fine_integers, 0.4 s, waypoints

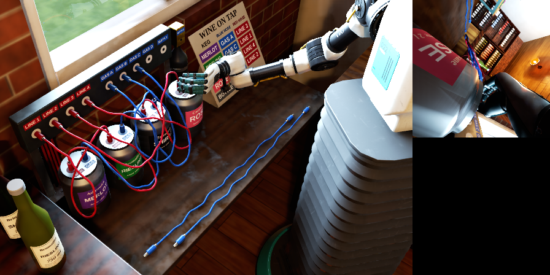R 514 -397 224, 100 -9 5, 8 99 6, 8, tips 15 35 125, 23 59 127, 3 57 126, -13 52 122, -28 52 109. Base. Camera 668 773 1187, -14 -68 -72, -98 19 1
51415,-39667,22400,1118,15210,-204,823,1522,3462,12490,2323,5863,12653,342,5707,12568,-1286,5184,12211,-2756,5176,10944,0,0,0

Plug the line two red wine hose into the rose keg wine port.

51314,-39651,21966,1120,15238,-226,0,1867,6533,11189,2024,4010,11883,418,4832,12158,-1187,4684,12011,-2750,5172,10945,-12,-10,0
